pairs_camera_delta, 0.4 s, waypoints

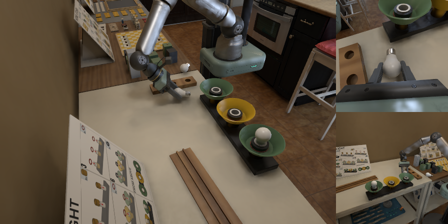R 46 -82 966, 72 54 44, 0 64 -77, 43. Base. Camera 1424, -3 -76 -65

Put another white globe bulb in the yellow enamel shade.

position x=+5 y=-54 z=-59 rotation rx=-20.6 ry=-13.9 rz=-5.7 grip=-7 | base forward=+0 left=+0 turn_left=+0.0
